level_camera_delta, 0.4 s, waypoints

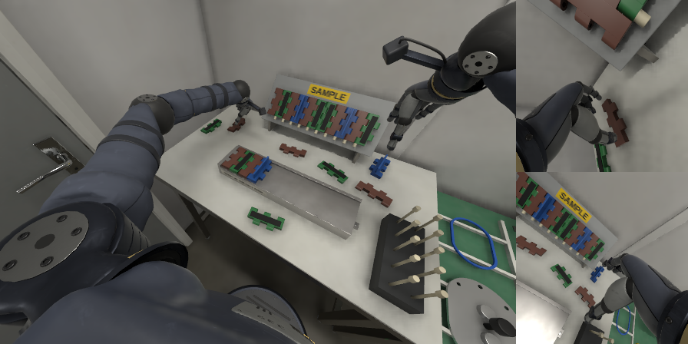R 320 250 340, 0 100 0, 48 0 88, 96, tips 15 -12 123, 21 106 124, 4 106 125, -13 107 122, -28 104 102. L -78 467 737, -38 91 19, -45 0 -89, 52, tips 15 -1 125, 15 -93 125, 6 -44 74, -10 -40 66, -21 -40 59. Base. Head 29 50. Camera 523, 0 76 65, 100 0 0

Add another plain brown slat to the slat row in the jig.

R500500500 L497541501500499500499i500500500m500500500r500500500l500500500 B500500500
